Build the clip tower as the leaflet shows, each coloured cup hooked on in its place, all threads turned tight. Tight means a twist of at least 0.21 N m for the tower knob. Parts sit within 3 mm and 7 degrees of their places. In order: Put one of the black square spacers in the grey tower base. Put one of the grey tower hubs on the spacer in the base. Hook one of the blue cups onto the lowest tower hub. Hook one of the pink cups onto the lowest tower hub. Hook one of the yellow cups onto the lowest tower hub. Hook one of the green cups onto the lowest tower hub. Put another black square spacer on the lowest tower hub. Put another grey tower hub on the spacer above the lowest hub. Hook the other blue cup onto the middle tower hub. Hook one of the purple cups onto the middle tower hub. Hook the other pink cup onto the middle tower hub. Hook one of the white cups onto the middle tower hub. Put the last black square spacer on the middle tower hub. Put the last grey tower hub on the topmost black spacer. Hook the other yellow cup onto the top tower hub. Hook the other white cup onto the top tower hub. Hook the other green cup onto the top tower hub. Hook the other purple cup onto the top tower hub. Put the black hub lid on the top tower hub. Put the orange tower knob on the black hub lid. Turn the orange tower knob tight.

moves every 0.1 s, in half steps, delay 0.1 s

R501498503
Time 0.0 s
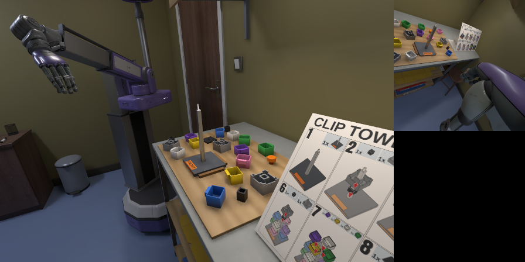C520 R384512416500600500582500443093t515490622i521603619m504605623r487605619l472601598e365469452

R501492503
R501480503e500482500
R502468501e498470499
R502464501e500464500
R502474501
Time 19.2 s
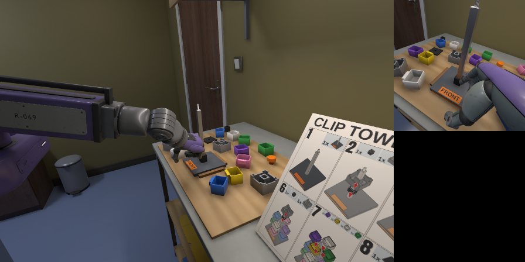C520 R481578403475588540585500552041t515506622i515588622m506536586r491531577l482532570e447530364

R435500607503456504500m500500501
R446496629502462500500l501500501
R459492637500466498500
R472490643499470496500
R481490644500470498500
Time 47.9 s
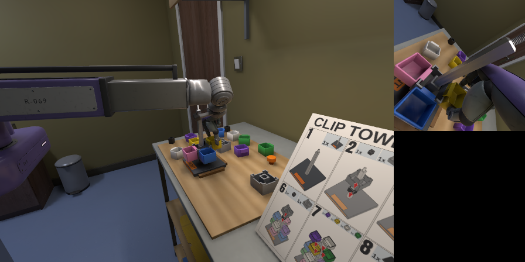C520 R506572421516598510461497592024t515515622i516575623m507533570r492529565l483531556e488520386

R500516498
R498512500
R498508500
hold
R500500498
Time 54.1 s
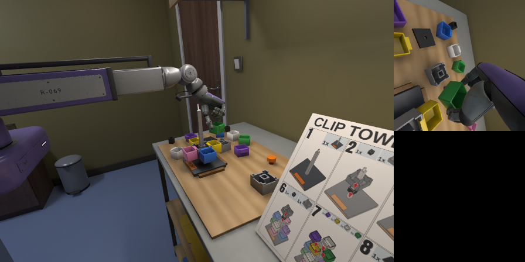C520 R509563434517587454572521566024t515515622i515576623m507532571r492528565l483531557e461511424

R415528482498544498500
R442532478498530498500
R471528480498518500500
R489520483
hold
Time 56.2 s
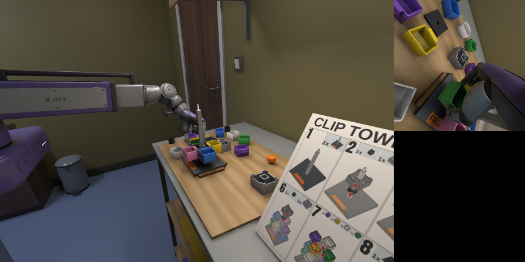C520 R491577428505587450591517538024t515515622i515576623m507532570r492529564l483531556e444524425

Rt500503500i500496500r500500499
Rt500499500i500501500r500500501l501500500
Rr499500500l499500500
Rt500499500i500501500r500500499l499500500
R500494498t500499500r500500499l500500501
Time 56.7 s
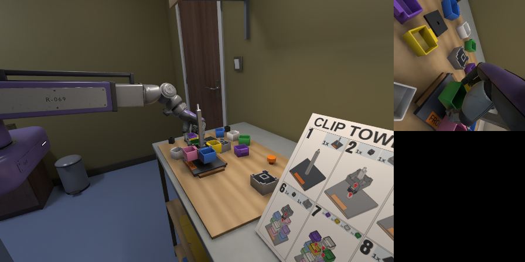C520 R491577428505587450591517538027t515514622i515578623m507533570r492529565l483531556e444524425

R500482498t500497500i500503500l501500500
R500466498t500494500i500507500m500500505r500500503l501500504
R498448498t500493500i500508499m500501511l500499506
R494442503504504499500t500503500i500501500m499504516r499503513l499501514
R482454517512514502500t500509500i500494500
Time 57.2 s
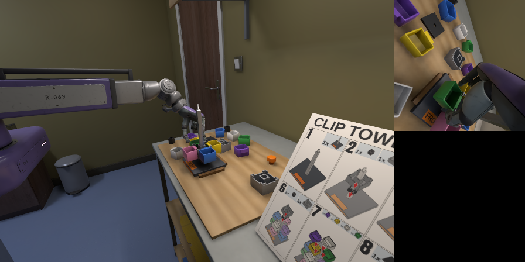C520 R491573428505587450591517538034t515509622i515583623m507532572r492529566l483531558e444519425

R469476535525524504500t500512500i500490500
R448498560539538504500t500510500i500489500
R431512579553550502500t500506500i500496500
R414524591561558499500i500496500
R409530596566560494500t500493500i500499500
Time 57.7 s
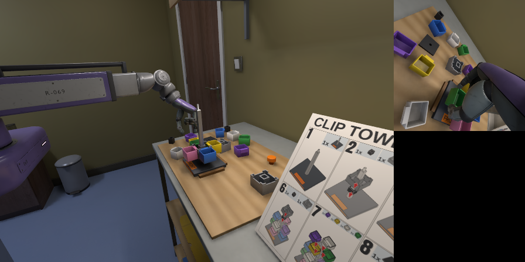C520 R481567440494596473597512520020t515521622i515574623m506536586r491532579l482532570e438514429

R409532596565558489500t500498499i500493499m500499499r500499498l501500499
R409532594562554483500t500501500i499499500m500500501r500500499l501500500
R421528580552546482500t500505500m500500501
R437522564542536484500t500502500i500502500
R456514543529526488500t501507499i501494500m500500498r500499498l500500499
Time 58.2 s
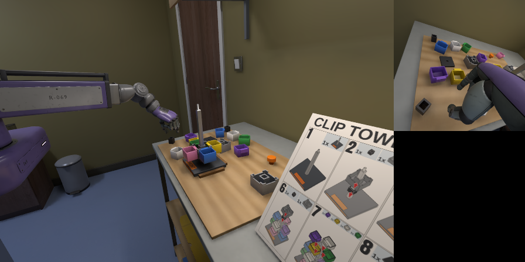C520 R462574463502598520598502481019t515520622i515571623m506536586r491532578l482532570e414523436

R472508526519516491500t500502500i501500500m500501500r500499500l500500501
R486504512510508497500i500502500m500500501
Rm500500501
hold
R502498498r500500499
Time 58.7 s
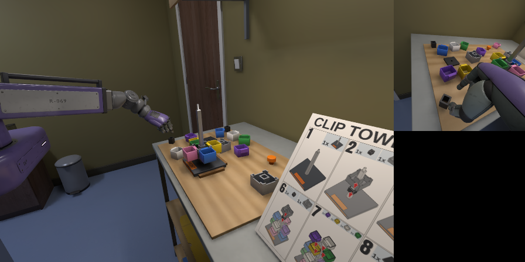C520 R454577472514592537594500465015t515524622i515571623m506536587r491531579l482532570e406528439

hold
hold
hold
R502498498
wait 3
R505508507
R509520517
R511540523
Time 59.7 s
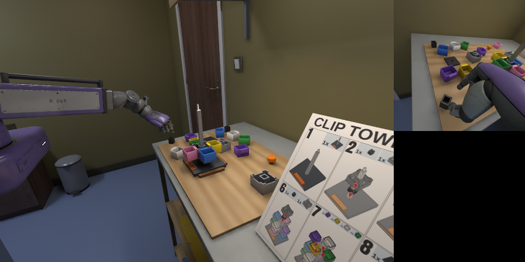C520 R455578473514592537594500465016t515523622i515572623m506536587r491531578l482532570e406528440

R509554521
R506554513
R503536506t500502500i500494500
R500518498t500506500i500491499
R500506498500502500500t500509500i500492499
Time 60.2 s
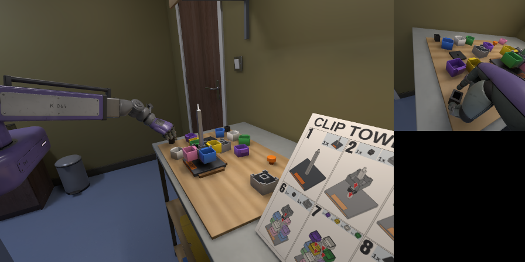C520 R456589477514592537594500465013t515524622i515569623m506536587r491531578l482532570e409537445

Rt500510500i501495499
Rt500500499i500501500
R500498498t500503498i500495499m500499498r500500498l501500499
Rt500507497i501489498m500498496r500499496l501500497
Rt501510497i502488498m500498496r500499496l502499496
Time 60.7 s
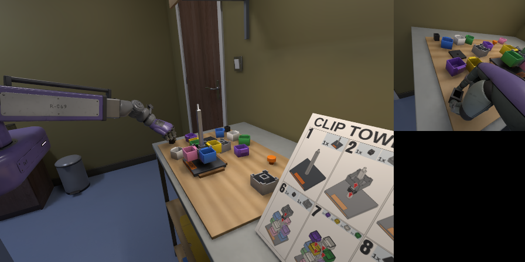C520 R456590477514592537593500464006t515529622i515565622m506536586r491531578l482532570e409538445

R500490498m500498496r500499496l502499496
R500478498t502511497m501498496r500499496l502500496
R503460492500502500500t502514496i502489497m501499496r500499496l501499496
R511440478500508500500m500499496r500499496l501499496
R522424458502516500500i501489497m500499496r500499496l501499496
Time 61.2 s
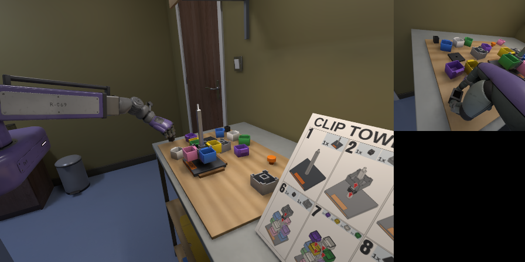C520 R457585476514592536593500464004t515530622i516564622m507533579r492529572l484530563e409535445

R535410436502526500500t501512496i501488497m500499496r500499496
R543404423500532500500m500499496r500499496
R547402418500534498500m500499496r500499496l500501499
R550402416500536498500
R552402412500536498500m500500497r500500496l500501499
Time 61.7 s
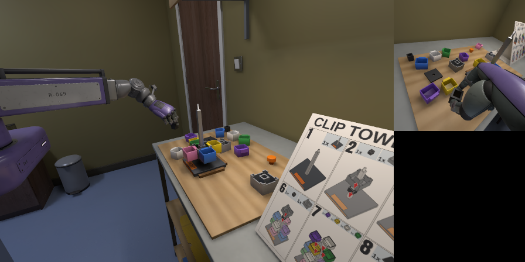C520 R465565462521592534584500446003t515530622i516564622m507532574r492528568l484530559e413518438

R552404412500538500500
R552404412500538500500
R554406413500538500500m500501498
R556406411498538498500
R557410409498536498500
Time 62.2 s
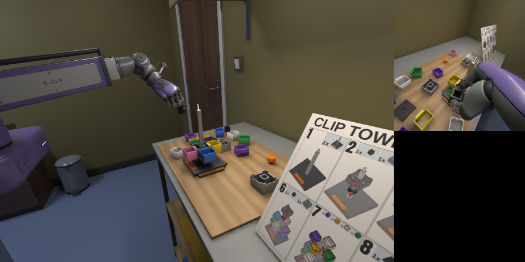C520 R479540439531592525562501422003t515530622i516564622m507532570r492528565l483531557e424500430

R557416409498536498500
R554434413500532500500
R549460422500524500500
R539486438500516500500
R528502456
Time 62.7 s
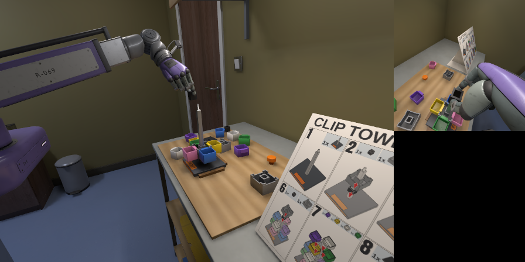C520 R491525419536592517541501409003t515530622i516564622m507533570r492528565l483531557e438485421

R514508474498504498500
hold
hold
hold
hold
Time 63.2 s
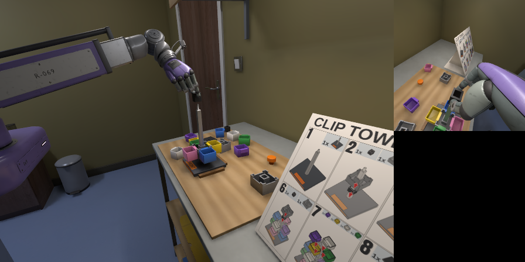C520 R494526415536592515538500408003t515530622i516564622m507533570r492528565l483531557e441486418

hold
R502506500500502500500
R502512502498502500500
R502516502498502502500
R500518500
R500520498
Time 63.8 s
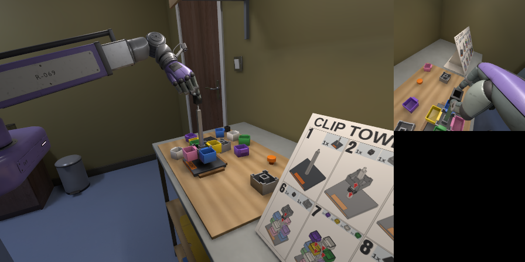C520 R495529415536592514537499407003t515530622i516564622m507533570r492528565l483531557e442488419

R500522498
R500520498
R500522498
R499522496
R499526496
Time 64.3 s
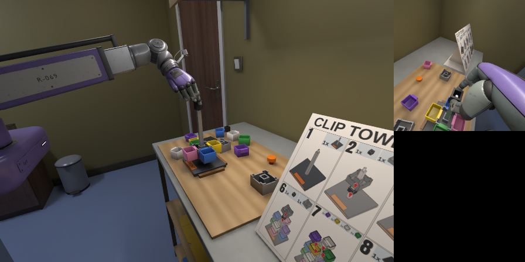C520 R495533416536592514537499407003t515530622i516564622m507533570r492528565l483531557e442492419

R500538498
R498558498
R498582498
R500598498t503512497r500501498
R500602498
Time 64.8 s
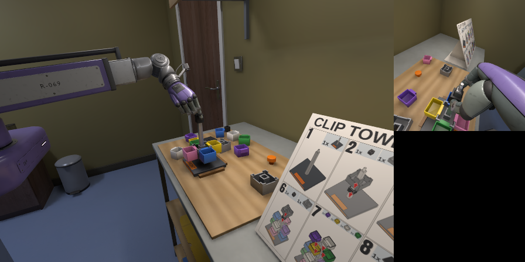C520 R495545415536592514537499407003t515530622i516564622m507533570r492528565l483531557e442502419

R500594498
R500572498
R500552498
R500532498
R500520498
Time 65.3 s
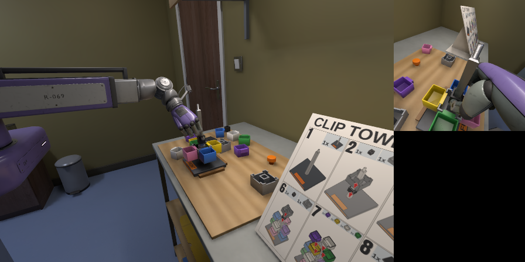C520 R495567415536592514537499407003t516530622i516564622m507533570r492529565l483531557e442519419

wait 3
Rt501509497i501490498
R500498500t500503499i500497499r500500499
Rt500499500i500501500r499500500l500500499
Rr499500500l499500500
Rt500499500r500500499l500500501
R500496498t500499500i500501500r501500500l501500501
